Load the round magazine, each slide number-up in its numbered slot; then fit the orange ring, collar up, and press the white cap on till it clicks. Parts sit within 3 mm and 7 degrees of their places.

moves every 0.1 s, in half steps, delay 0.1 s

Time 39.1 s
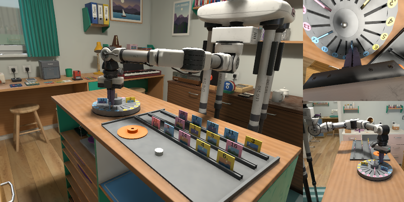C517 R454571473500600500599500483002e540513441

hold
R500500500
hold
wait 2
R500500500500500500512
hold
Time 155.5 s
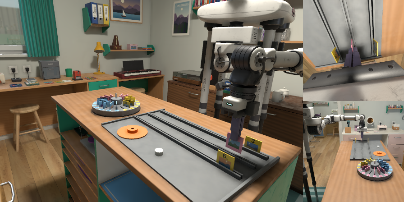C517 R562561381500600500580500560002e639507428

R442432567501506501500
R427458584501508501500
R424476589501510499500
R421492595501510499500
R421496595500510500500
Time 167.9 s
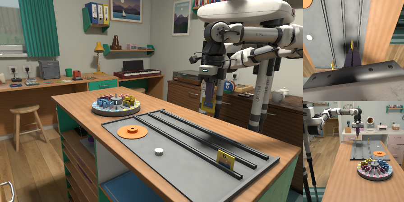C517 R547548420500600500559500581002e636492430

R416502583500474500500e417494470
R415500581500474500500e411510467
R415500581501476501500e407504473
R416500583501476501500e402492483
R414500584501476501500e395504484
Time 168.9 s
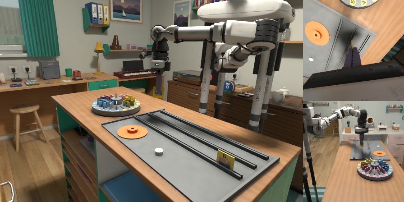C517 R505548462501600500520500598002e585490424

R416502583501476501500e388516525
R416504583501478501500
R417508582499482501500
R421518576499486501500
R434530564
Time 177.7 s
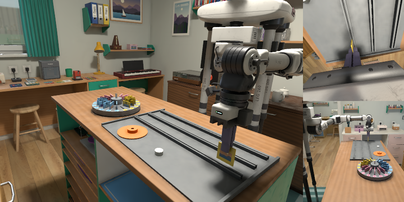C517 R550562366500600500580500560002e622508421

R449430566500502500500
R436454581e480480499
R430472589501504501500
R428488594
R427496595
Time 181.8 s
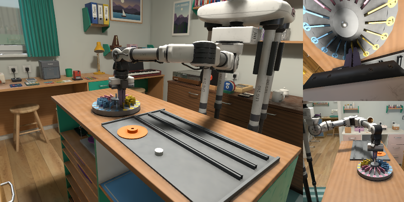C517 R466571475500600500586500550002e548508435

hold
R500500500500500500512
hold
hold
hold
hold
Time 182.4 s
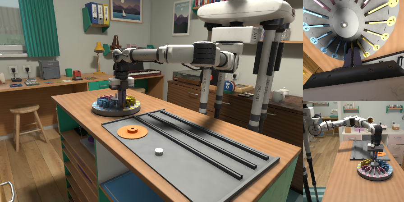C517 R466571475500600500586500550014e548508435

hold
hold
R500496500
R500490500
R500478500
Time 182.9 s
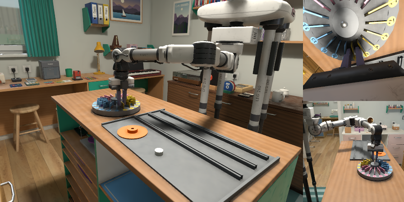C517 R466571475500600500586500550014e548507435

R501466499
R505454485
R510448467
R519454437
R528466414500500500540
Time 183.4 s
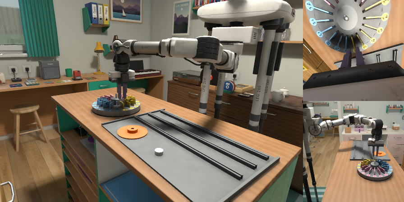C517 R468560469500600500587500550014e552502433

R534480397500498500540
R536488393500500500540
R536496393499500499540
R536502393499500499540
R534510394499500499532
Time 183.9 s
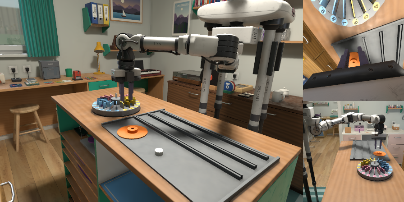C517 R477557443500600500586500550041e566502426

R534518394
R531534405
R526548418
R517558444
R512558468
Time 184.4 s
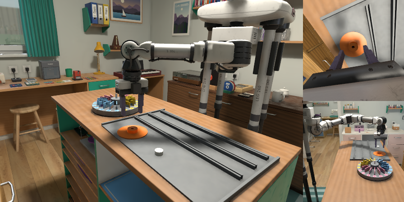C517 R484566421501600500586499550059e575507422

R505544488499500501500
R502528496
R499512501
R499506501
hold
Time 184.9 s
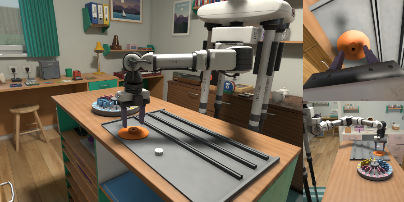C517 R484573419500600500586500550059e575511421

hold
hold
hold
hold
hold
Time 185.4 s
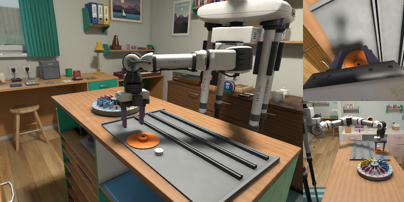C517 R484573419500600500586500550059e575511421

R506500492
R512500481
R523500463
R531500451
R536500447
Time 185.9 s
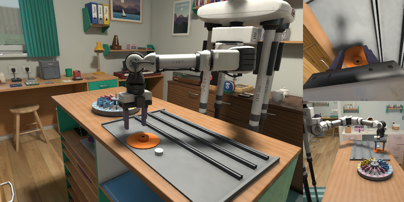C517 R488573413500600500586500550059e579511420

R533500452
R523500463
R514500477
R506500489
hold
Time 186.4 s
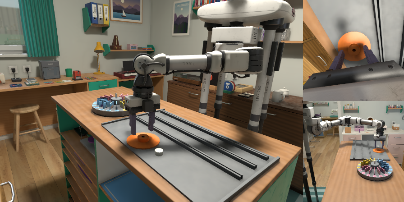C517 R494573405500600500586500550059e584511419

hold
hold
R502514496
R505528490
R506532492
R503524497
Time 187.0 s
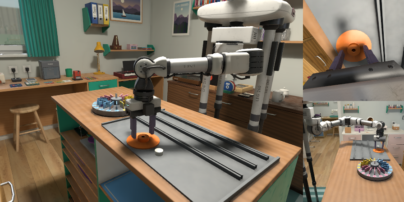C517 R494577404500600500586500551059e584513419

R500512500
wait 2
R500500500500500500460
R500500500500500500460
R500500500500500500460
hold
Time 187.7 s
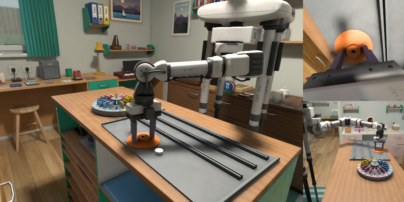C517 R494579404500600500586500550055e584514419

R499500501500500500460
R499500501500500500490
R500500500500500500490
R500496500500500500490
R500490500
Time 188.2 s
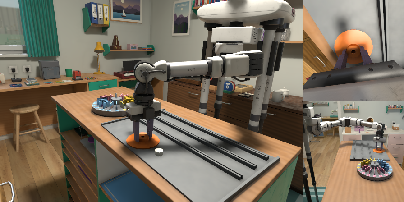C517 R494579404500600500586500550039e584514419

R500476500
R500462500
R500436506
R495416515
R484406536
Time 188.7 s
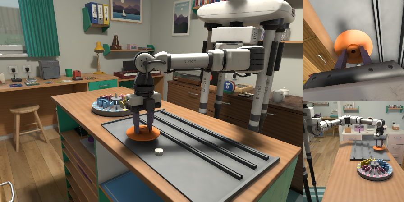C517 R494567405500600500586500550039e584508419

R474414561
R464436583e468472512
R459458595
R456478604
R453488606
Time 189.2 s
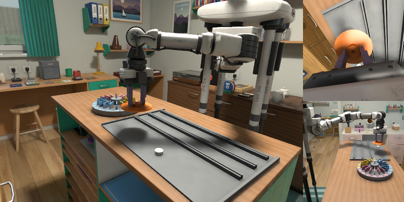C517 R485552425500600500586500550039e576500423

R454496608
R454500608
R453500606
R453500606
R454500608
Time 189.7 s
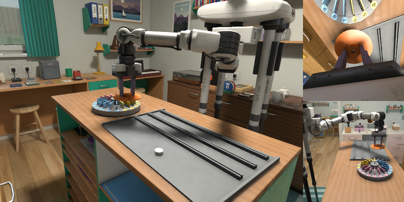C517 R474552452500600499586500550039e562498429

R454500608
R454500608
R454502605
R457506602
R461508594
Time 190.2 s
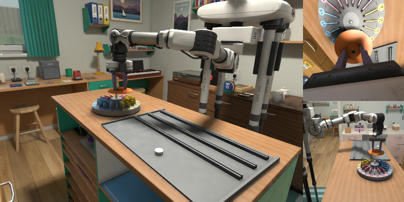C517 R463552478500600499586500551039e545498440

R469514576
R474518555501500501500
R487522530
R495520512
R500512500
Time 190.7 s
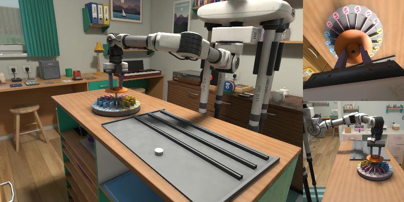C517 R458557491500600500586500551039e537500446

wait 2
R500500500
hold
R500504500
R500508500
R500516500
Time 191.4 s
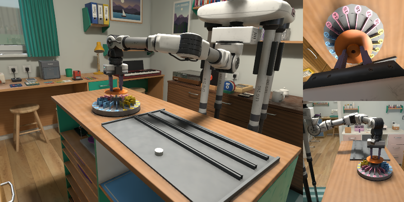C517 R457558491500600500586500551039e537501446

R500522500
R500526500
R500526500
R500524500
R500518500
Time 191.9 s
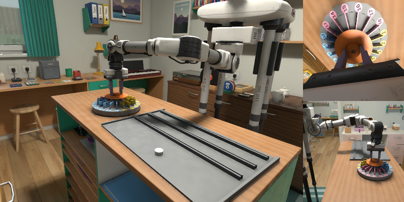C517 R457564491500600500586500551039e537504445

R500512500
hold
hold
hold
R500500500500500500511
hold
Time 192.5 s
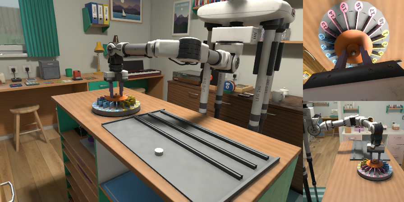C517 R458566491500600500586500551039e536504445

hold
hold
R500498500
R500494500
R500484500
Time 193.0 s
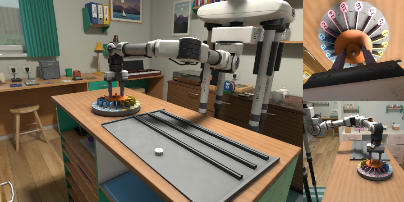C517 R458565491500600500586500550050e536504445

R500472500
R505464490
R511462474
R523468450
R535476426
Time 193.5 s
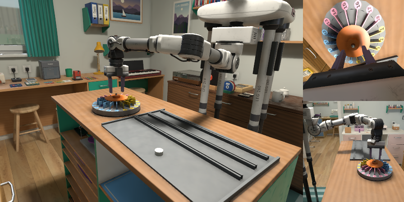C517 R460557486500600500586500550050e540500443

R547486405500500500496
R550492397
R551496395
R550498394
R551500395
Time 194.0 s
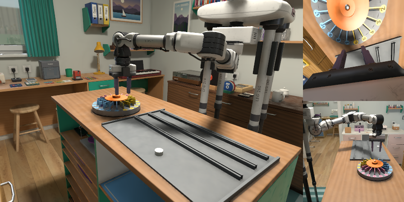C517 R472555461499600500586501550046e558499430

R550500394
R550500394
R550500394
R551500395
R551500395499500499500
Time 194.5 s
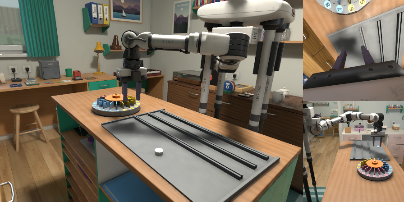C517 R484555434499600500586500550046e575500423

R550500394
R550502394
R550502394
R551502395
R550506397
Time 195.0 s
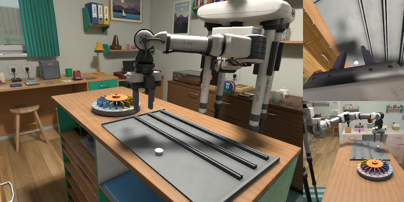C517 R497555408500600500586500550046e587502420

R550514397
R547530402
R542550412
R532564434
R519566461
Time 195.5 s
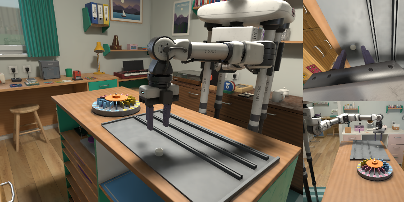C517 R508564385500600500586500550046e592508418

R507556483
R502540496
R501522499
R500508500
R500502500
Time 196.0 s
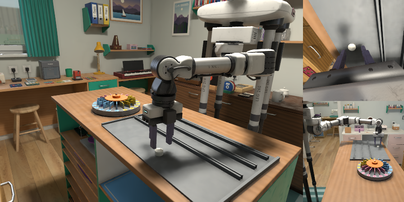C517 R509573383500600500586500550046e593512418

hold
hold
R494504500
R490508501
R490522501
R494530500
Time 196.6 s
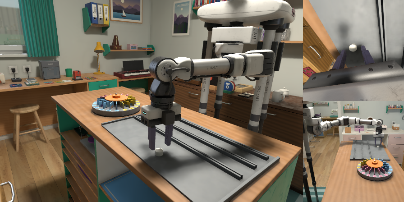C517 R507575383500600500586500550046e591513418

R499530499
R500520500
hold
hold
R500500500
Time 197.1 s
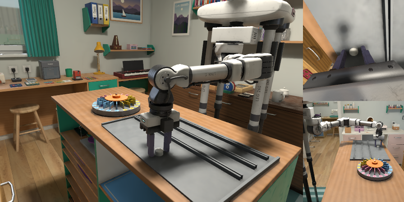C517 R507580383500600500586500550046e591516418

R500500500500500500460
R500500500500500500460
R500500500500500500460
hold
R500500500500500500468
hold
R500498500
R500494500
